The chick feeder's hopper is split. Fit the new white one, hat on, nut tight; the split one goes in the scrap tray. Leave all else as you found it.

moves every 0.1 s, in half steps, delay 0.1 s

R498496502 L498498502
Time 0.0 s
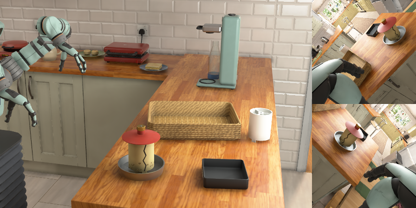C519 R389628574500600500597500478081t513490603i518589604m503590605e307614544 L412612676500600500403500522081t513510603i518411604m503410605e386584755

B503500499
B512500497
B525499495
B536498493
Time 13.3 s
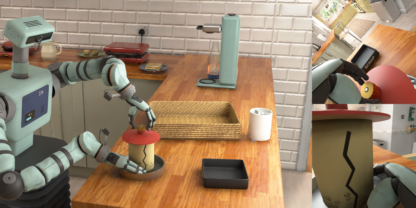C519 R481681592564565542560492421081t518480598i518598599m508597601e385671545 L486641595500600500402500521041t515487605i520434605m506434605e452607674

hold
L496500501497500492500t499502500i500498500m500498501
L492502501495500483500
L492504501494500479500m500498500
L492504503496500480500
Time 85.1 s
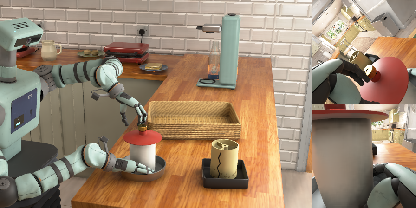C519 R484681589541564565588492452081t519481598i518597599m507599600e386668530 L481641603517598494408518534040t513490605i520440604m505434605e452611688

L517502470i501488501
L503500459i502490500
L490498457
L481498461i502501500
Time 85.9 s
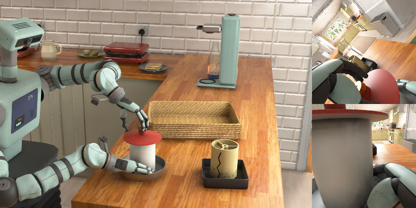C519 R484681589542564565587492452081t518480598i518597599m508598600e385668530 L480641591516599494407517534050t513490604i521429605m506426606e449611676

L485498529m499507499
L497498541m499506499
L513500546m498505499
L525502546m498499500
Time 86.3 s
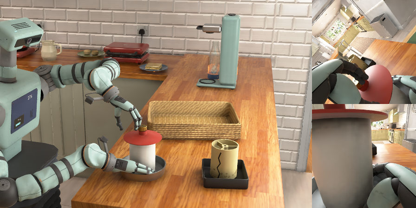C519 R484681589542563565587492452081t519481598i518597599m508598600e386668530 L476641595517598494408518535043t513490604i520432605m507437604e450610681

L531504535m498497501
L534502520i500494500m499496501
L533502504i500491501m500496501
L528502487i501489501
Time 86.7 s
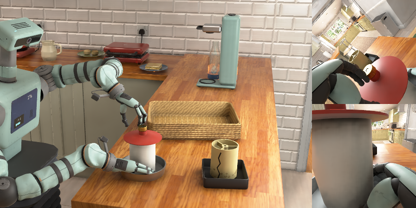C519 R484681589541564565587492452081t519481598i518597599m507599600e386668530 L481641603517598494408518534040t513490605i519440605m505435605e452612687

L515502471i502488501
L503500461i502490500
L499498464i503496500
L506498479i502501500
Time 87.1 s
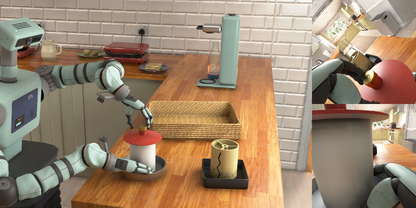C519 R484681589542564565587492452081t518480598i518597599m507598600e385668530 L485642598516599494407517533048t513490605i519426606m505432605e451613682

L511498492i500504500
Li499506500
hold
hold
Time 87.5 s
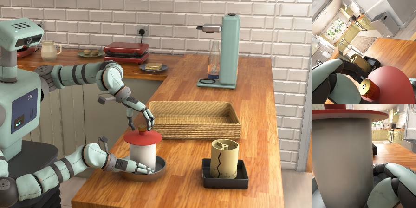C519 R484681589542563565587492452081t519480598i518597599m507598600e385668530 L486642595516599494407517534047t513490604i521429606m505432605e450613679

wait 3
L500498502
hold
hold
L494498503
L486498503
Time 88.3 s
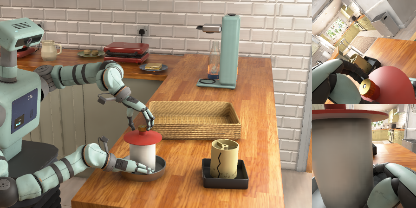C519 R484681589542563565587492452081t519480598i518597599m507598600e385668530 L486642595516599494407517534046t513490604i520432606m505432605e450613679

L482498491
L478498478
L473498476
L469498485m501506499
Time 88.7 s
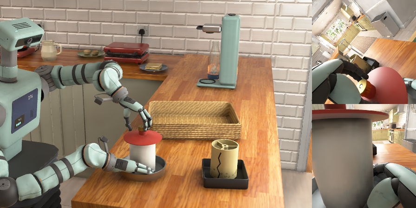C519 R484681589542564565587492452081t519480598i518597599m507598600e385668530 L483642593516598494407517533048t513490604i520432606m505427606e450612678

L472498503m500507499
L477498518m500508499
L490498532m499507499
L499500541m498507499
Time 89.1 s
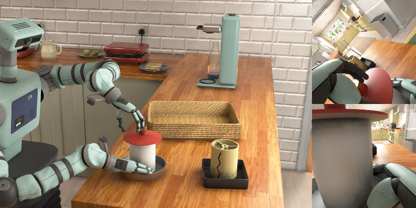C519 R484681589542563565587492452081t519480598i518597599m508598600e385668530 L477642592516598494408517534047t513490604i520432606m507430605e450611678

L513500546500498500500
L524502544m498499501
L530504533m498496501
L534504520i499493500m499496501
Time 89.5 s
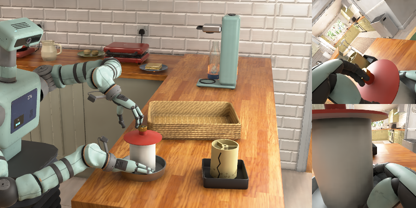C519 R484681589541563565587492452081t519481599i518597599m508599600e386668530 L478641600517598494408518534040t513490604i521438605m506437604e451612686

L533502504i500490501m500496501
L526502487i500489500
L515502473i501490500
L506500464i501493500
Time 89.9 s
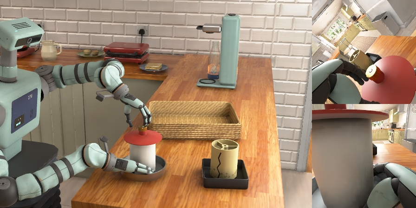C519 R484681589542564565587492452081t519481598i518597599m507599600e385668530 L484642602516598494407518534044t513490605i519433605m505433605e452613686

L493498461i502497500
L483496462i501501500
L476498470i500504500
L472498479i500505500m501504499
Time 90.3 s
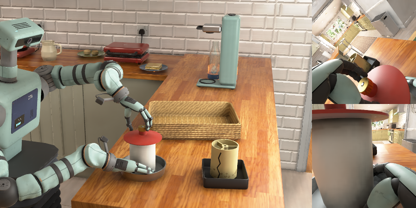C519 R484681589542563565587492452081t519480598i518597599m507598600e385668530 L484642594516598494407517534050t513490604i520427605m505429606e450613679

L470498493
L473498507i500502500m500507498
L482498522m499507499
L489498530
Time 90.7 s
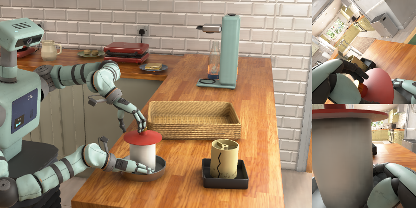C519 R484681589542563565587492452081t519480598i518597599m508598600e385668530 L478642591517598494408518534047t513490604i520431605m507429605e450612677

L488498525m498506499
R500506500 L486500513
L495500487m498501500
L508498464m499499501
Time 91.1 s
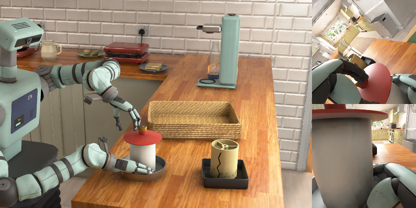C519 R484681589542563565587492452081t519481598i518597599m508599600e385668530 L475642595517598494408518534044t513490604i520432605m506436604e450611680

L520498466m500497501
L531498480m500497501
L538498497m500497500
L539498513
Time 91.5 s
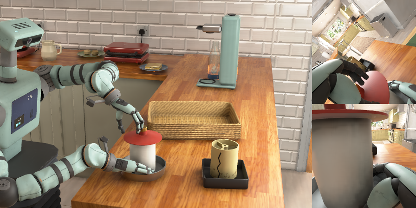C519 R484681589542563565587492452081t519481598i518597599m508598600e386668530 L479642588516599495407517534045t513490605i520432605m505433605e448612674

L532498531
L523498538
L513498528
hold
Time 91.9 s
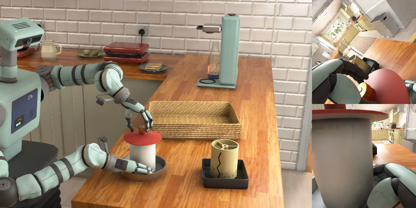C519 R484681589542563565587492452081t519481598i518597599m507598600e385668530 L486642594516598494408517534046t513490605i520432605m505432605e450614678

L500498502
hold
Lt500497500i500503500m500502500
L504496499502500510500t500496500i500502500
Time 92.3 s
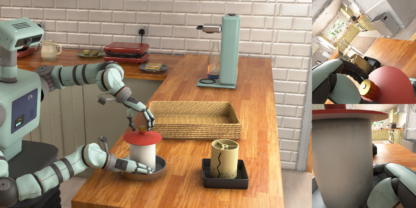C519 R484681589542563565587492452081t519480598i518597599m508598600e385668530 L487642595516598494408517534046t513490605i520432605m505432605e451614679

L508494497505500517500t500486498i499507499m500506499
L508494497508500521500t500499500i500501500m500501500
L506496499508500521500t500488498i499507499m500506499
L504496499t500504501i500499501m500500501
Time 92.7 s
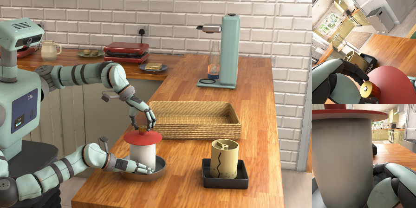C519 R484681589542563565587492452081t519480598i518597599m508598600e385668530 L488641594506600498406506534033t513482604i520437605m505436605e449613676

L502496500501500504500
L500498502t500505501
Lt500498500i500503500m500503500
Lt500494500i500506500m500505500
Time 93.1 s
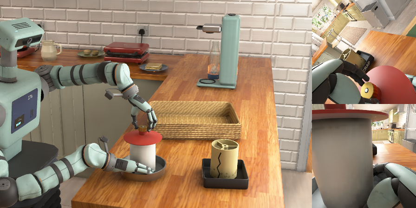C519 R484681589542563565587492452081t519480598i518597599m507598600e385668530 L488641594500600500406500534036t513485605i520436606m505436605e449613674

Li500506500m500505500
Lt500495500i500506500m500505500
Lt500500499i500507500m500505500
L500498500i500504500m500505500
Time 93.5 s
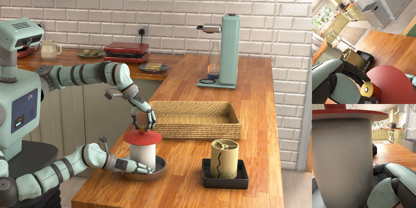C519 R484681589542563565587492452081t519481598i518597599m507599600e385668530 L488641594500600500406500534026t513481605i520442606m505442605e449613674

Lt500492499i500504499m500502499
Lt501479495i499509497m500507497
Lt503468488i498514494m500512494
Lt503467487i498516494m500514494
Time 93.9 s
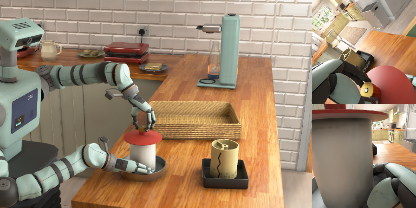C519 R484681589542563565587492452081t519480598i518597599m507598600e385668530 L488641594500600500406500534023t513480605i520444606m505444605e449613674

L500498502500504500500i498517494m499515494
L500498502500524500500
L500498502500546500500t503468486
L503498504500556500500m500515493
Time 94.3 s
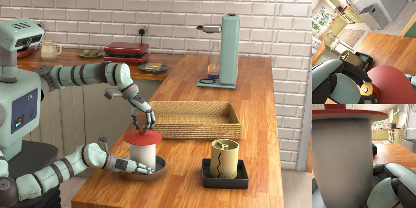C519 R484681589542563565587492452081t519481598i518597599m508599600e385668530 L488641594500600500409500542021t514478604i521446605m504444605e449614675

L503498504500558498500
L502498502500558498500
L502498502500558500500
L502498502500558502500
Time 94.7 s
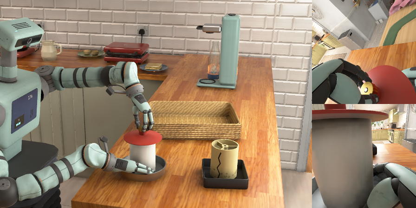C519 R484681589542563565587492452081t519481598i518597599m507599600e385668530 L488641594501600500435500576020t516478604i522446605m504445605e451619679

L500498502500558500500
L500498500498558500500t498469487i496516494m500514494
L500496500498554500500
L500498500500534500500
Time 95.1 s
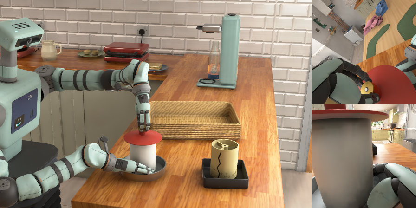C519 R484681589542563565587492452081t519481598i518597599m507599600e385668530 L488641594500600500473500596020t518478604i521445605m504445605e451623677

Lt496469487
hold
Lt494469487
Lt496476492i498513496m501510496
Lt498491498i499504499m501503499
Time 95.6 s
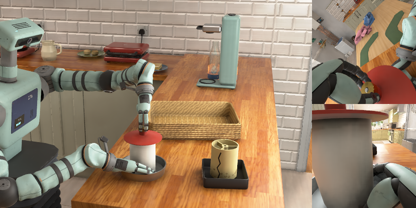C519 R484681589542563565587492452081t519481598i518597599m507599600e385668530 L488641594500600500487500599021t519479604i520445606m504446605e450623674

Lt500501500i500499500m500499500
Lt500501500i500499500
Lt500501500i500499500m499498500
Lt500501500i500498500m500498500
Lt499505500i500494500m500494500
Lt495508499i500491499m501491500
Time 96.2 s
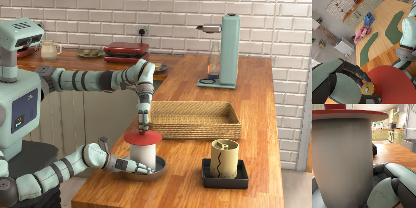C519 R484681589542563565587492452081t519481598i518597599m507599600e385668530 L488641594500600500488500599027t519482605i520442606m504443605e450623674

Lt494506499i500493499m501493500
Lt495503500m501496500
Lt497500500
Lm501499500
hold
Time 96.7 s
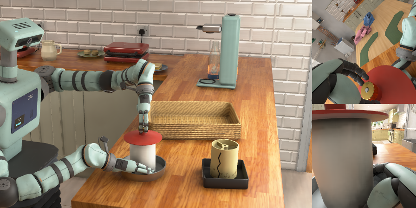C519 R484681589542563565587492452081t519481598i518597599m507599600e385668530 L488641594500600500488500599041t513488604i520434605m505435605e450623674

hold
L500496502500468500500
L500496502500436500500
L498498502500426500500
L498498500500432500500
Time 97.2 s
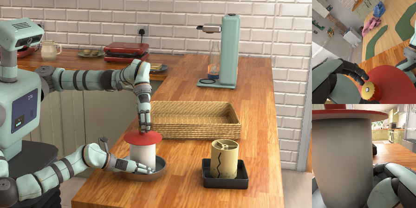C519 R484681589542563565587492452081t519481598i518597599m507599600e385668530 L488641594500600500471500596041t513487604i520434605m505434605e451622678

L498498500498458500500e499480506
L498498500498486500500
L500500502500498500500
Lt500497500i500502500m500503500
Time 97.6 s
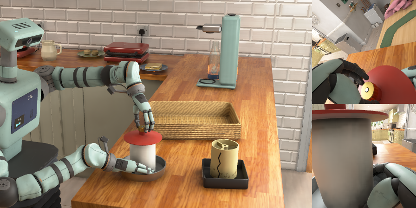C519 R484681589542563565587492452081t519481598i518597599m507599600e385668530 L488641594500600500436500577041t513487604i520434605m505434605e451618680

Lt500495500i500505500m500505500
Lm500505500
Lt500496500i500504500m500505500
Lt500496500i500504500m500505500
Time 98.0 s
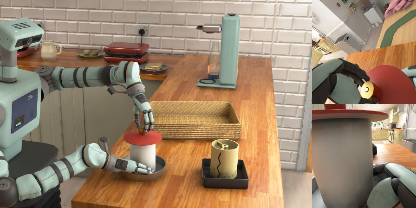C519 R484681589542563565587492452081t519481598i518597599m507599600e385668530 L488641594500600500436500577032t513483604i520438605m505439605e451618680

Lm500505500
Lt500496500i500504500m500505500
Lt500501500i500504500m500505500
Lm500499500
L498498500t500495499i499501500m500503499
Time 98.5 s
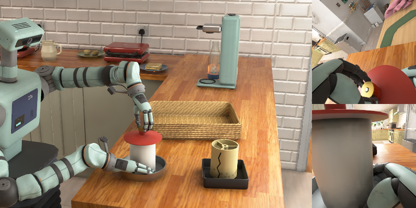C519 R484681589542563565587492452081t519481598i518597599m507599600e385668530 L488641594500600500436500577026t513482604i521443605m506444606e451618680

Lt501482495i498506498m499509496
Lt503472490i498512496m499514494
L500498502500502500500t503473491
L500496500500520500500t502477493i499510497m500512495
L500496500500540500500t502479494
L498498500500550500500t501477492
